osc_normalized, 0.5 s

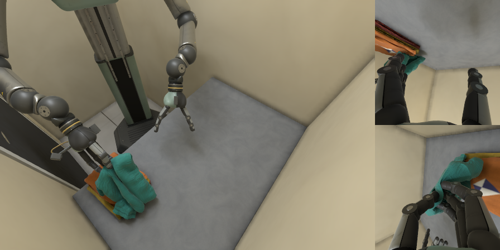R 683 -111 232, 69 35 -63, -44 -49 -75, 0, tips 0 -5 144, 23 15 144, 0 12 151, -23 1 144. L 587 154 171, 60 -30 -74, 32 94 -12, 126, tips 0 76 145, 23 -74 147, 0 -74 147, -23 -74 147. Base. Camera 997 56 785, -53 20 -82, 38 93 -2

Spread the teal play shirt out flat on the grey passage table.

[-0.156, -0.111, -0.184, 0.039, 0.046, -0.018, 1.00, 0.000, 0.000, 0.000, 0.000, 0.000, 0.000, 0.000, 0.000, 0.000, 0.000, 0.000, 0.000, 0.000, 0.000, 0.000, 0.000, 0.000, 0.000, -1.00, 0.000, 0.000, 0.000, 0.000, 0.000, 0.000, 0.000, 0.000, 0.000, 0.000, 0.000, 0.000, 0.000, 0.000, 0.000]
